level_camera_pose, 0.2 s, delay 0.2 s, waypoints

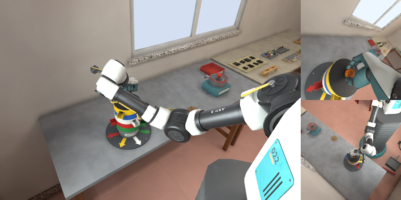R -97 547 703, 0 100 1, 35 -1 94, 21, tips 12 28 124, 25 61 125, 8 66 126, -10 43 56, -22 41 51. Base. Camera 790, 2 63 78, 100 -3 0
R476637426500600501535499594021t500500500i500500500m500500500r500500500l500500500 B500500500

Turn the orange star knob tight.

R476637425501600500535499594046t502488500i501518500m499514499r500497503l500499504
